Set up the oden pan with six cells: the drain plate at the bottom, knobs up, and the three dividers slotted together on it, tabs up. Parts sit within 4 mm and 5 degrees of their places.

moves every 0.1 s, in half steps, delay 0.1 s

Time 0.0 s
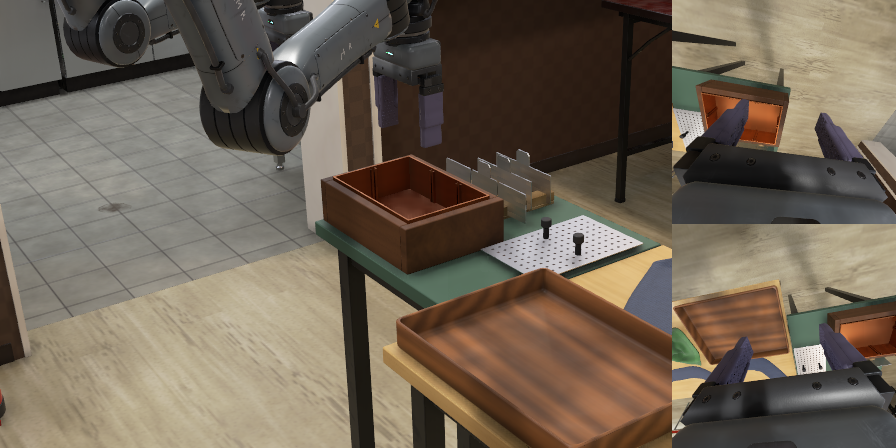C524 R517617597500600500451500587094e472578519 L473626690500600500451500587094e414580622

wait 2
Re508500496
hold
Re515498495
hold
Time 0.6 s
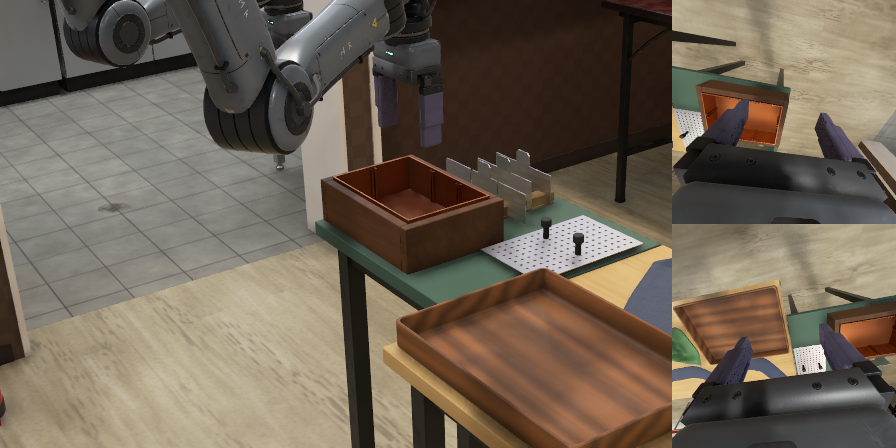C524 R517617597500600500451500587094e473578519 L473626690500600500451500587094e414580622

Re513498498
hold
hold
hold
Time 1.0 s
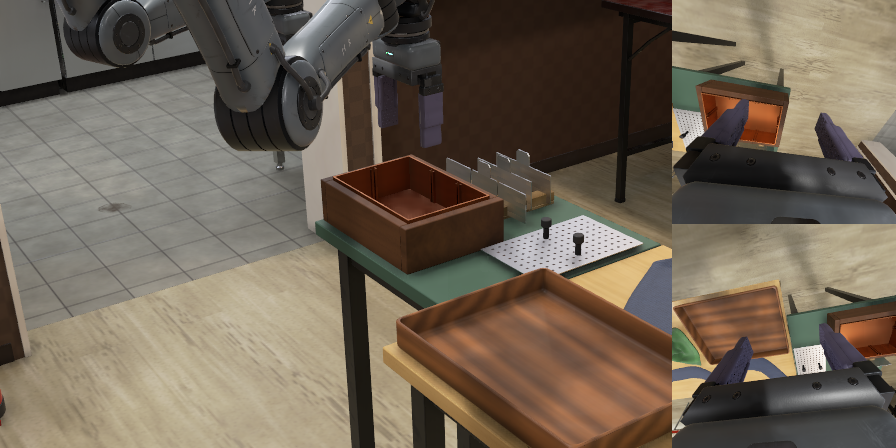C524 R517617597500600500451500587094e476578518 L473626690500600500451500587094e414580622

hold
B500501497
B499504490
B498507482
B498510474
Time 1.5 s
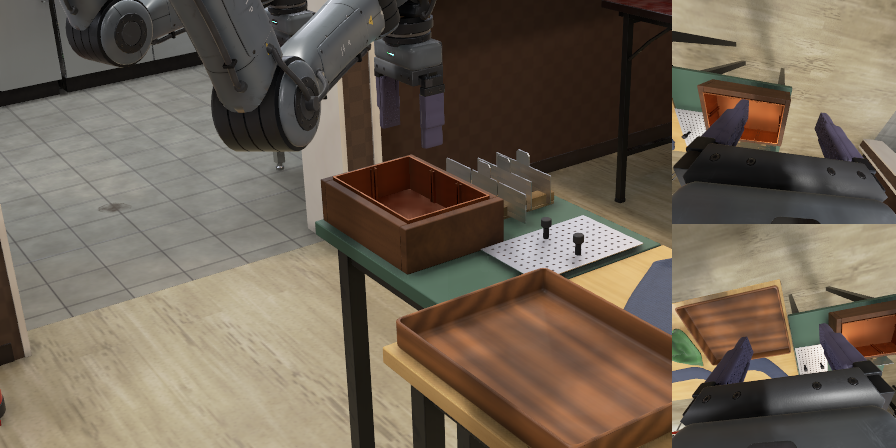C524 R517617595500600500453500588094e475578518 L475626690500600500453500588094e415580622

B498512467
B497515460
B497518453
B497520447
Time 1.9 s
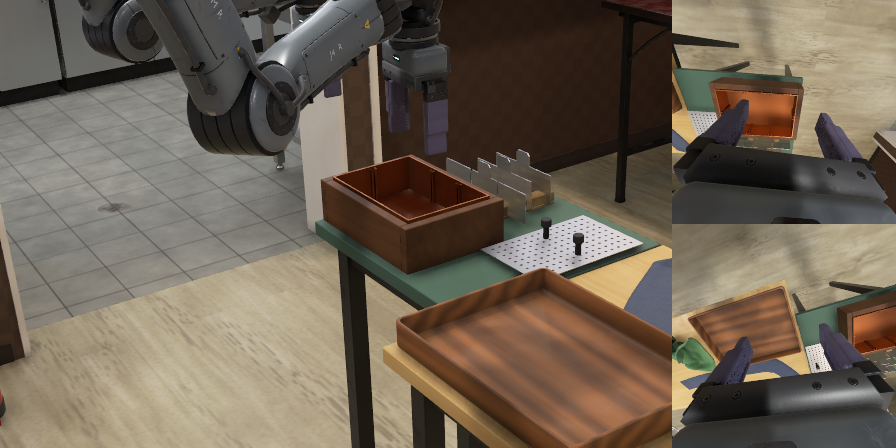C524 R519617588500600500463500593094e469578517 L488626687500600500463500593094e420580626

B496522441
B496524436
B496526432
B496527428
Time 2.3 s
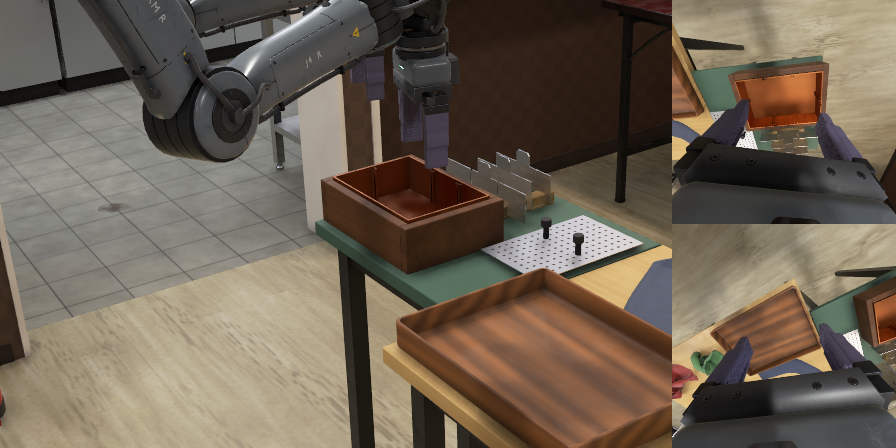C524 R520617576500600500481500598094e458578515 L508626679500600500481500598094e429580632

B496528425
B496529422
B495530420
B495531419
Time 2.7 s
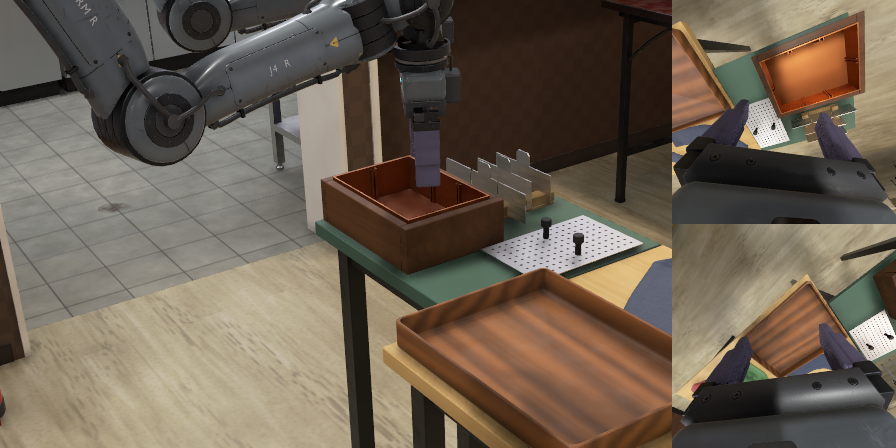C524 R519617561500600500505500600094e444578517 L531626664500600500505500600094e443580637

B496531419
B496530420
B496529421
B496529422
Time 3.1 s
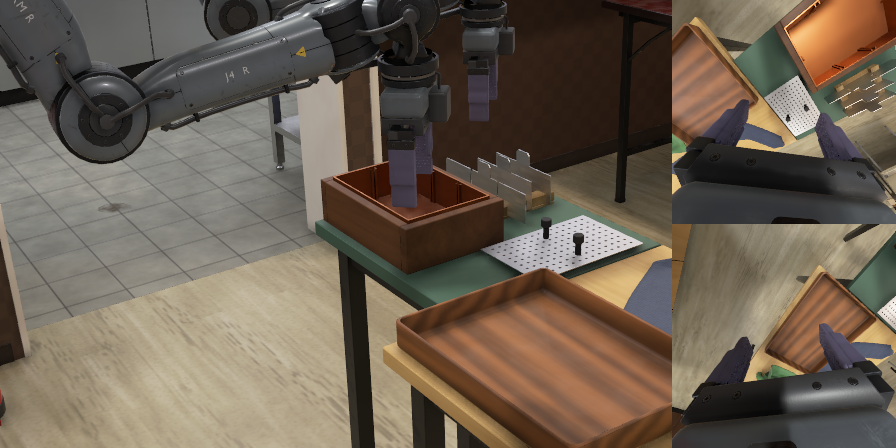C524 R513617547500600500529500596094e430578522 L551626643500600500529500596094e459580638

B495528425
B495527429
B496526433
B497524437
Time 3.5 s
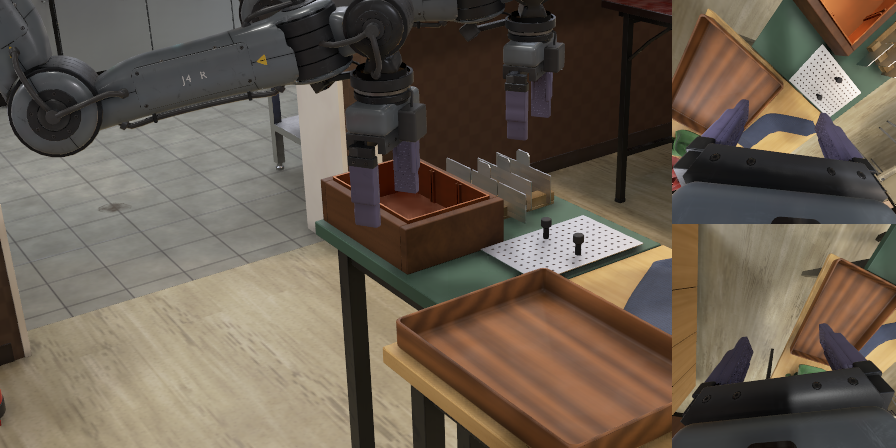C524 R506617536500600500548500588094e418578530 L562626622500600500548500588094e473580636

B497521442
B497519448
B497517455
B497515461
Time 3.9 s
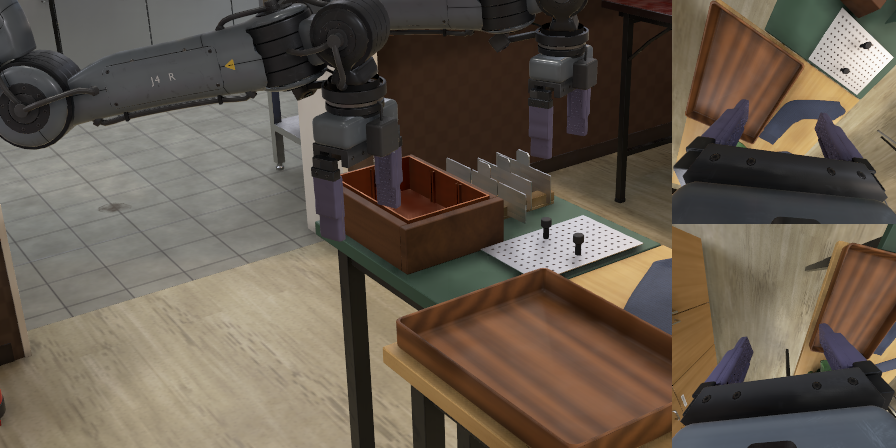C524 R497617526500600500565500576094e410578537 L570626600500600500565500576094e484580632

B497512468
B498509476
B499506483
B499502491
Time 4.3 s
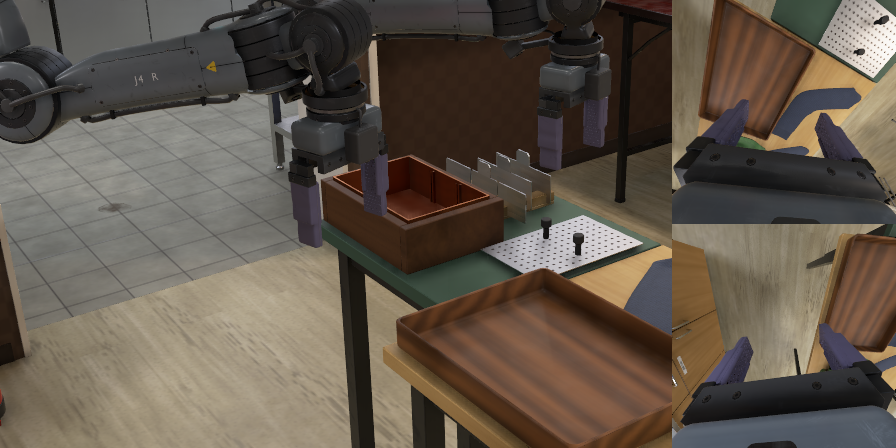C524 R493617523500600500571500570094e407578542 L572626590500600500571500570094e490580629

hold
hold
hold
hold
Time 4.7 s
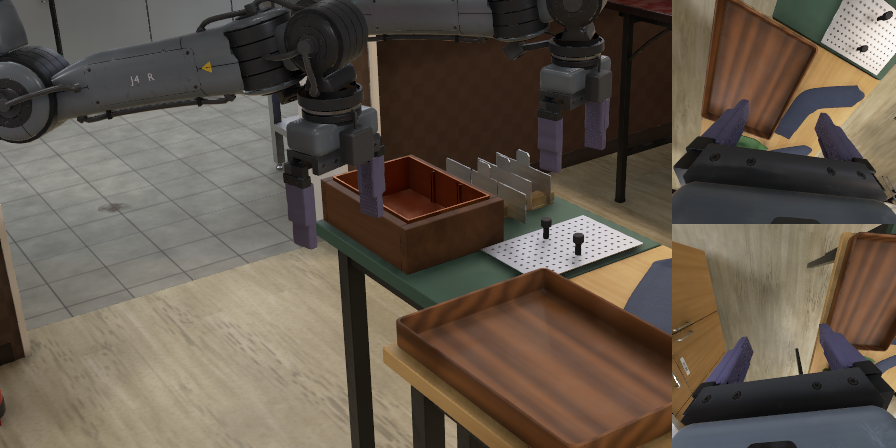C524 R492617523500600500572500569094e406578543 L571626588500600500572500569094e490580628

hold
hold
R500508500e500508500 L500508500e500508500
R500524500e500524500 L500524500e500524500
R498540501e500538500 L498540501e500538500
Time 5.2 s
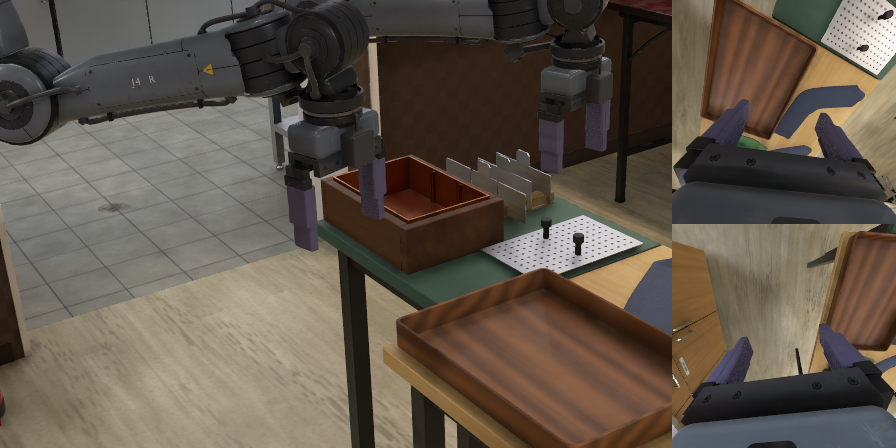C524 R492619523500600500572500569094e406579543 L572628588500600500572500569094e490580628

R500548500e500542503 L500548500e500542500
R500550500e500542503 L500548500e500542500
R500542500e500540500 L500542500e500540500
R500530500e500538497 L500532500e500540500
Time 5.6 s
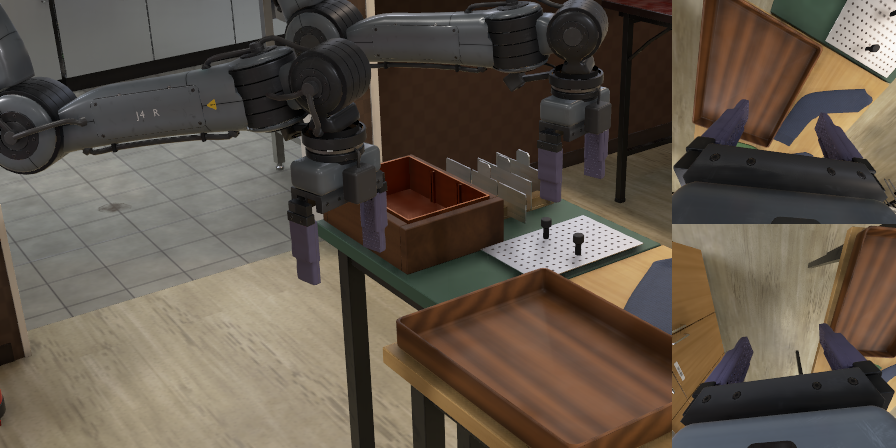C524 R492629523500600500572500569094e406587543 L571638589500600500572500569094e490589628

R502514499e502526496 Le502526499
hold
hold
hold
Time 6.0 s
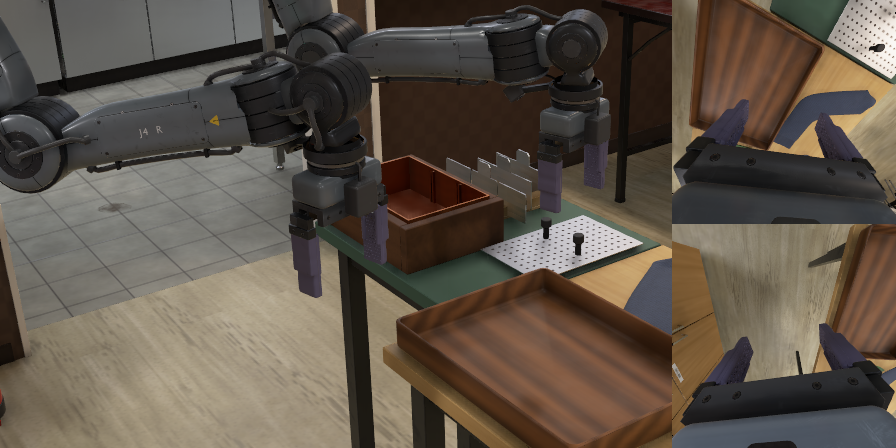C524 R492632523500600500572500569094e406593543 L571641588500600500572500569094e490595628

hold
L500502500 E501500
E514500
E540500
E574500
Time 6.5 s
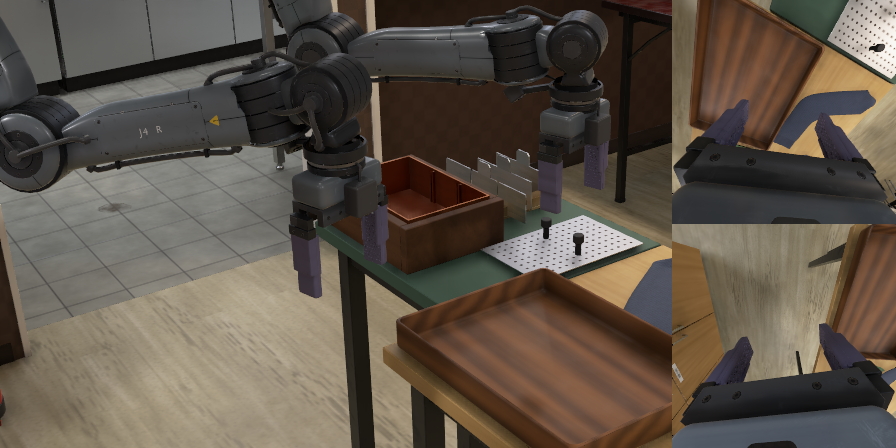C524 R492632523500600500572500569094e406593543 L571641588500600500572500569094e490595628

E605500
E627500
E638500
E636500
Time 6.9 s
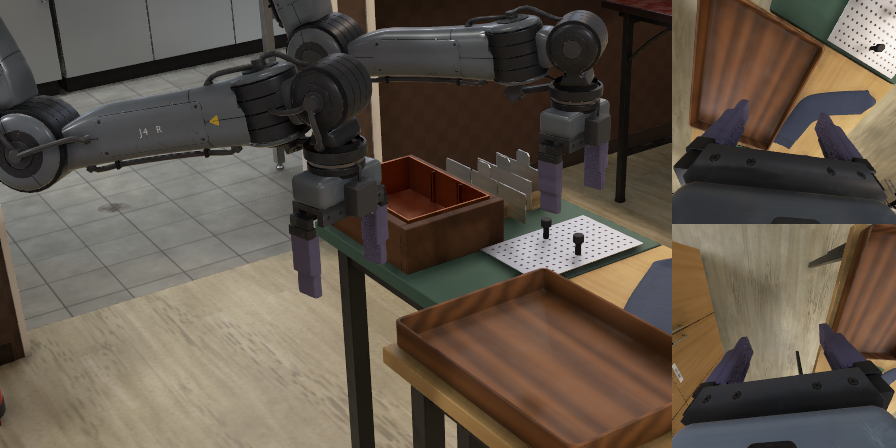C524 R492632523500600500572500569094e406593543 L571641588500600500572500569094e490595628

E621500
E594500
E559500
hold
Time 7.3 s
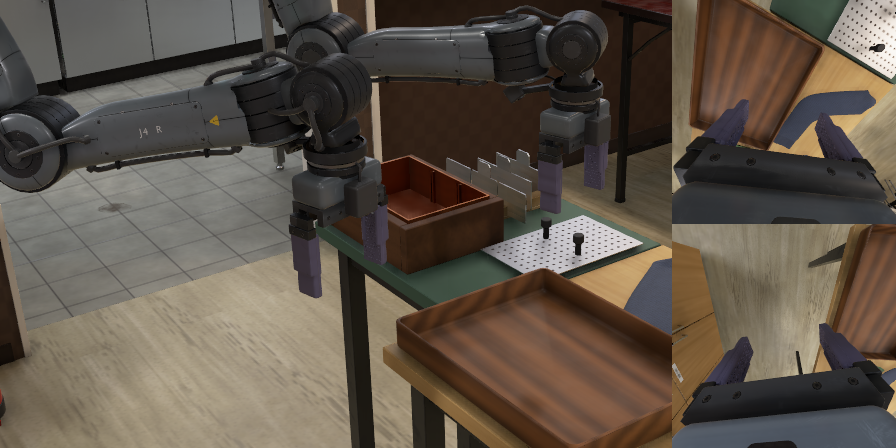C524 R492632523500600500572500569094e406593543 L571641588500600500572500569094e490595628

hold
hold
hold
hold
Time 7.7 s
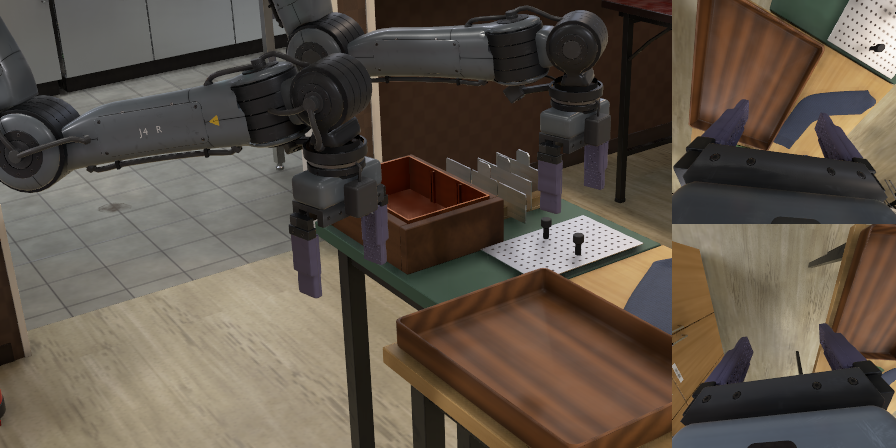C524 R492632523500600500572500569094e406593543 L571641588500600500572500569094e490595628

hold
L501504512500494500460
L502510528500486500460
L504520551500476500460
L506526570500466500500
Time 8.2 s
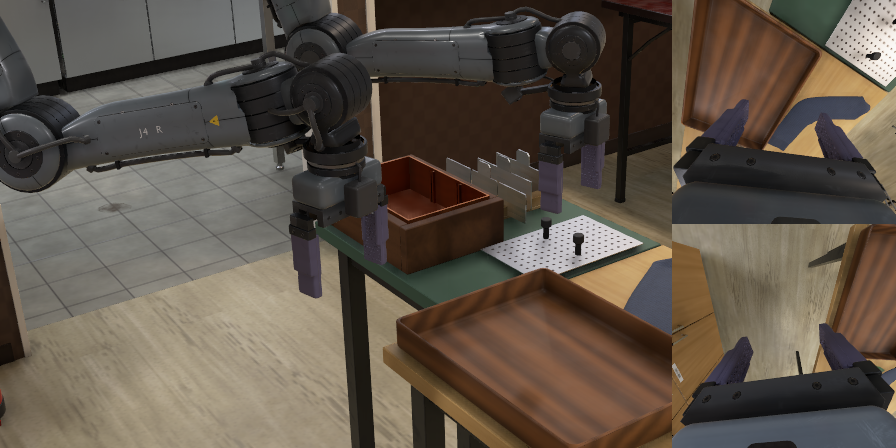C524 R492632523500600500572500569094e406593543 L572643593500600500567500575087e490595629

L506530583500458500460
L507534590500454500470
L508536593500454500500
L508536593500454500500
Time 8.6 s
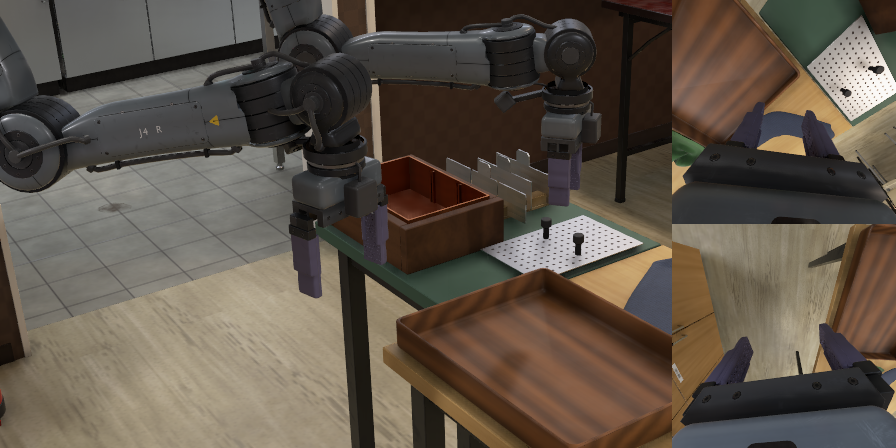C524 R492632523500600500572500569094e406593543 L573650612500600499539501592054e487597634

L507536592503454499500
L506534594503452499500
L508534593500452500500
L508534593500454500500
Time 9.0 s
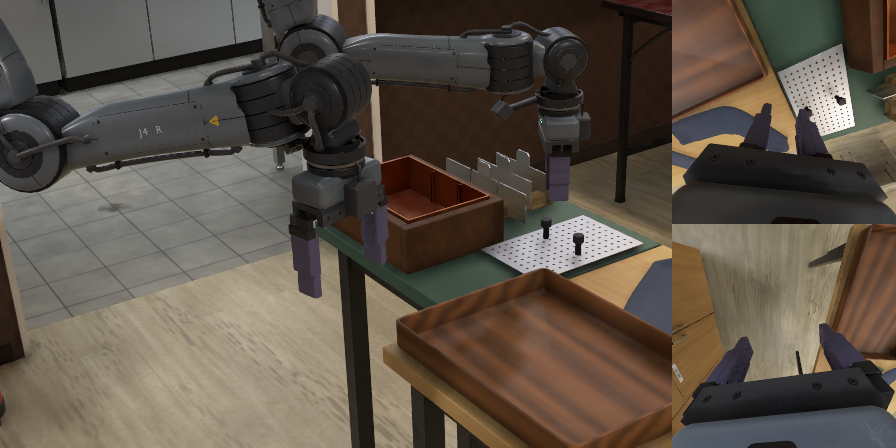C524 R492632523500600500572500569094e406593543 L575658633500600500503500600036e485597638

L509534591500454500500
L507536590500454500500
L507532586503458499500
L507528577503462499500
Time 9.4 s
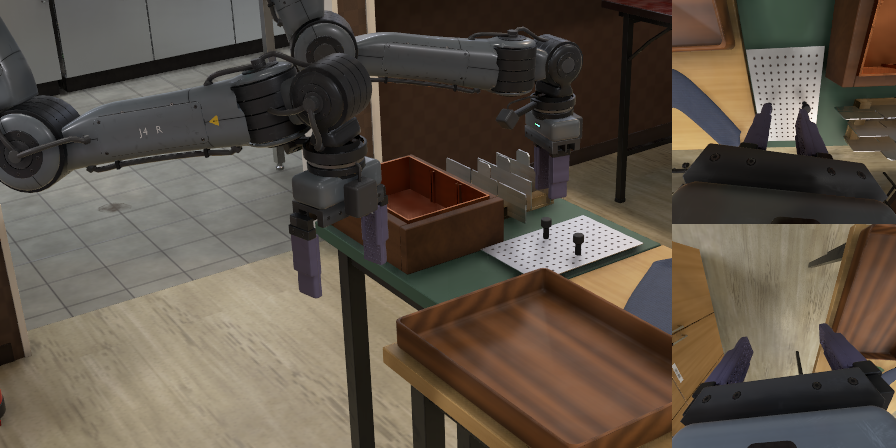C524 R492632523500600500572500569094e406593543 L577666653500600499468501595036e489596640

L505520554500472500500
L502512532500484500500
L501506516500492500500
hold
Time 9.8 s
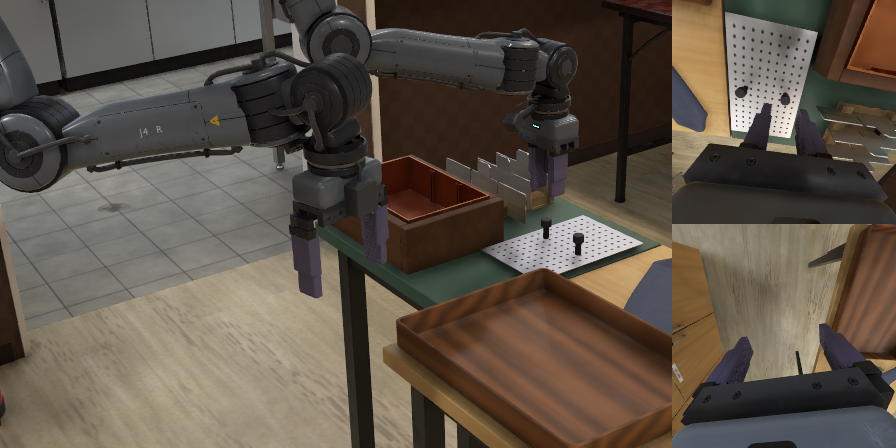C524 R492632523500600500572500569094e406593543 L577670664500600499451500587036e493594642

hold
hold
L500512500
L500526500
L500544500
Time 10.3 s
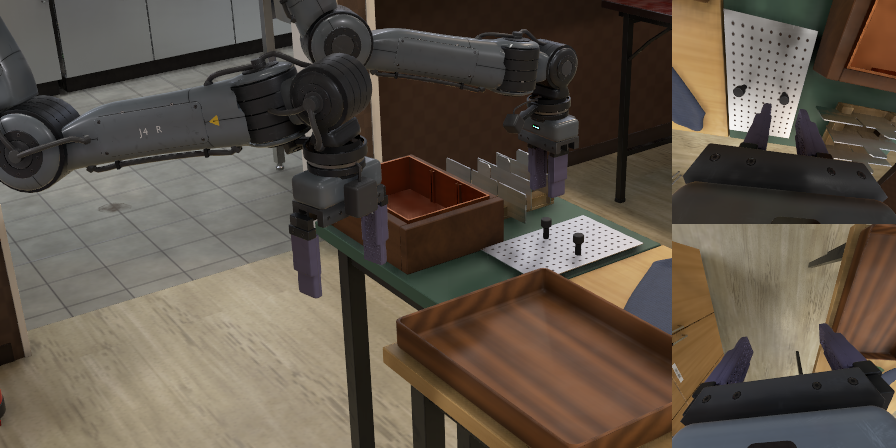C524 R492632523500600500572500569094e406593543 L578671664500600499451500587036e494594642

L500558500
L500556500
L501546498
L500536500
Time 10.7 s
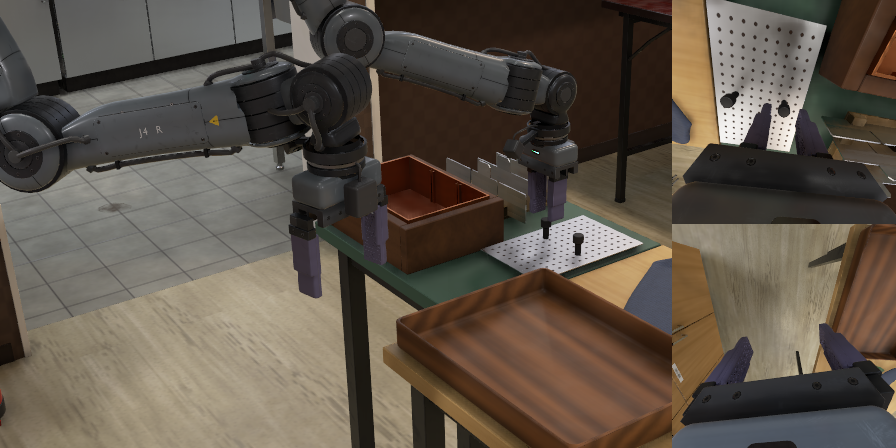C524 R492632523500600500572500569094e406593543 L578682664500600499451500587036e499592641

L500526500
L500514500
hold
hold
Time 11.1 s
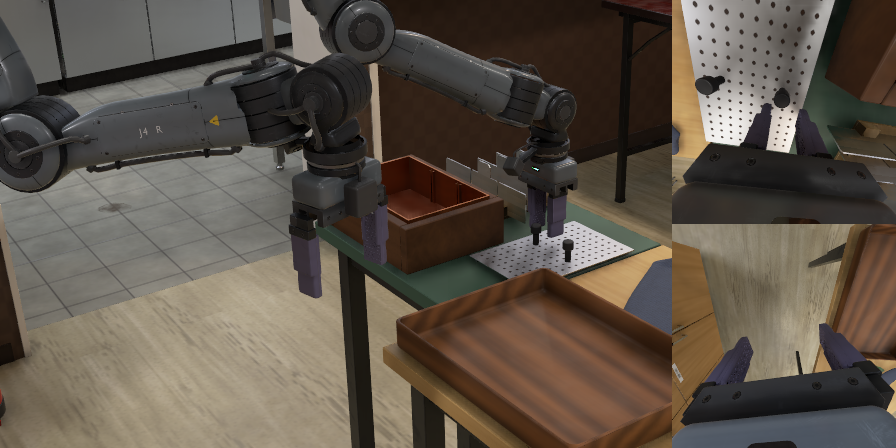C524 R492632523500600500572500569094e406593543 L578688664500600499451500587036e502591642

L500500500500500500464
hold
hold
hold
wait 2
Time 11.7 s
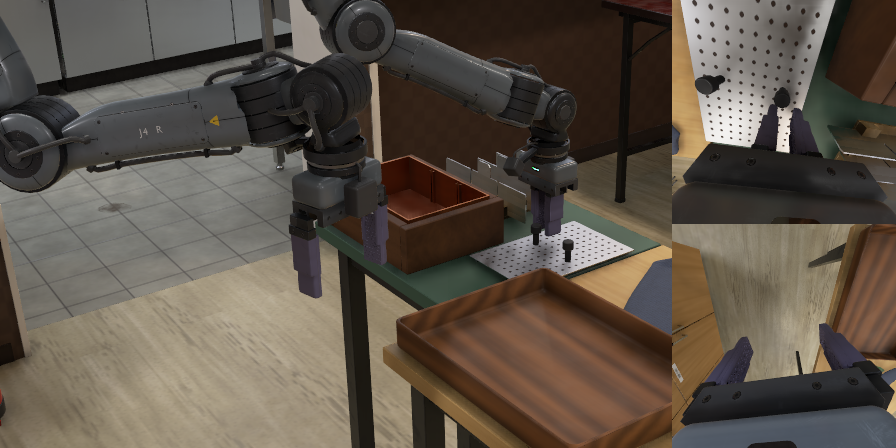C524 R492632523500600500572500569094e406593543 L578688664500600499451500587013e502591642

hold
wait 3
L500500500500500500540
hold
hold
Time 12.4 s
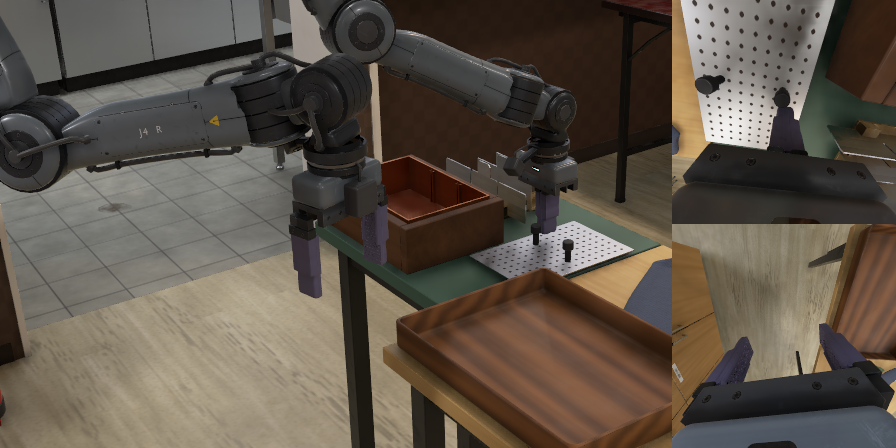C524 R492632523500600500572500569094e406593543 L578688664500600499451500587000e502591642

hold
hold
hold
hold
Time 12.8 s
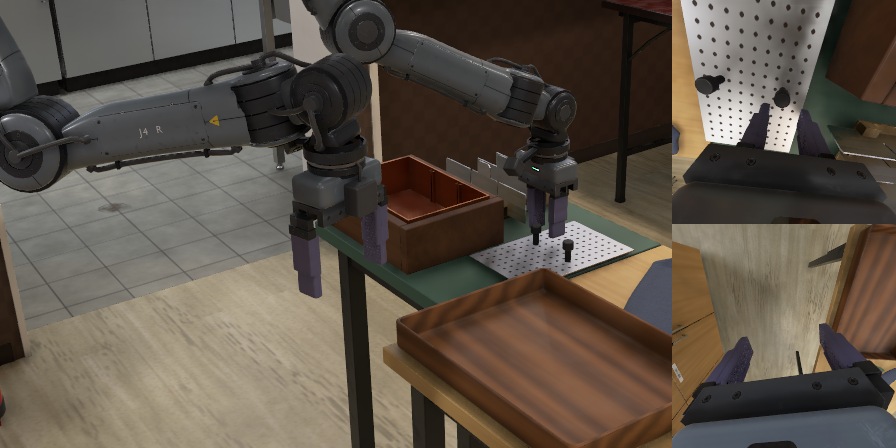C524 R492632523500600500572500569094e406593543 L578688664500600499451500587040e502591642

hold
L496500498
L490500493
L485500486
L481502480
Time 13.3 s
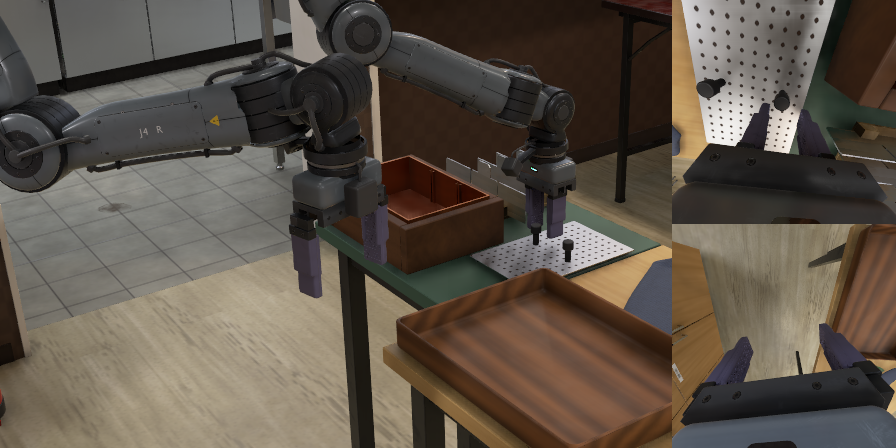C524 R492632523500600500572500569094e406593543 L576688663500600499451500587040e501591642

L481502480
L484500483500502500500
L489500490
hold
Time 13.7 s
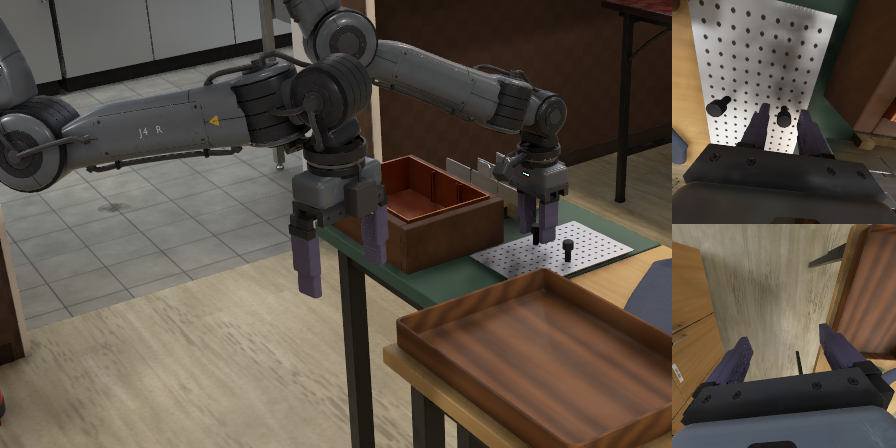C524 R492632523500600500572500569094e406593543 L572688659500600499451500587040e495594639

hold
L500498500500500500460
hold
hold
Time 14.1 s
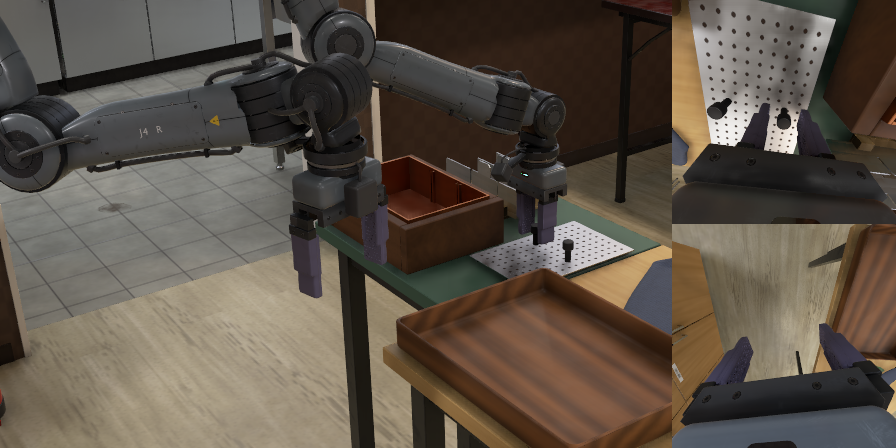C524 R492632523500600500572500569094e406593543 L572688659500600500451500587040e494594638

hold
hold
hold
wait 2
L502488501
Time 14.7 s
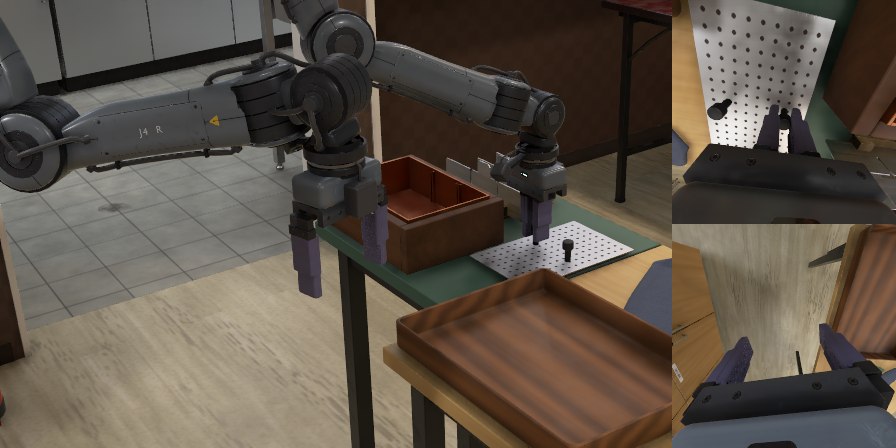C524 R492632523500600500572500569094e406593543 L572688659500600499451500587017e494594638

L502470501
L502446501
L501426498
L500416500
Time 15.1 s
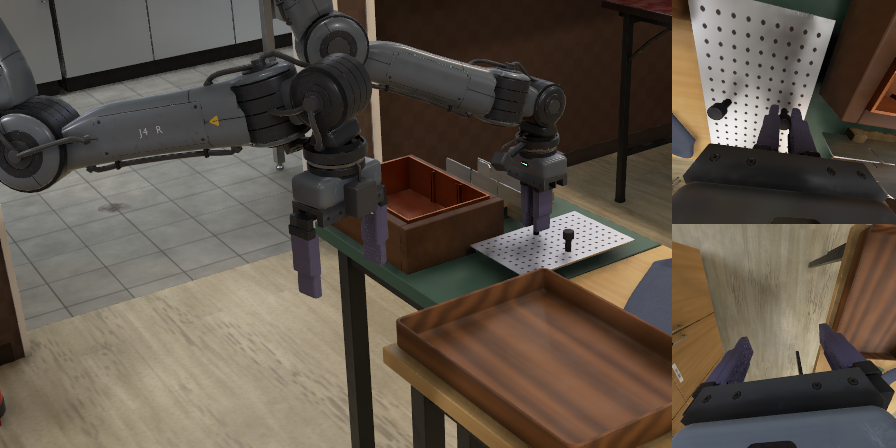C524 R492632523500600500572500569094e406593543 L572682659500600500451500587017e491595638

L499416502500502500500
L490432511500518500500
L481452522500536500500
L473476529500548500500
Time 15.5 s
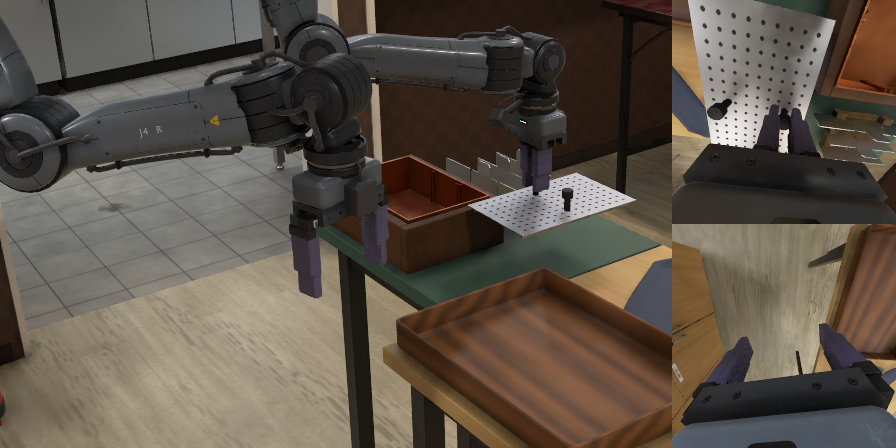C524 R492632523500600500572500569094e406593543 L571664659500600500457500590017e485597642

L472492531500554500500
L472498531500556500500
L471500533500556500500
L470500534500556500500
